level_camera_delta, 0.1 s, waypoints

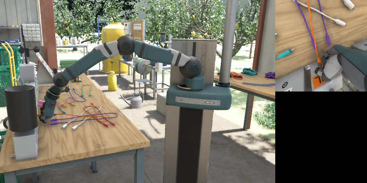R -502 445 1189, -78 49 40, 18 78 -60, 0, tips 21 37 106, 18 60 109, 7 45 62. Base. Camera 482, 0 25 97, 100 -1 0

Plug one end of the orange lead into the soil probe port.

R496500500500501501499t501526479i508471473m500500500 B500500500
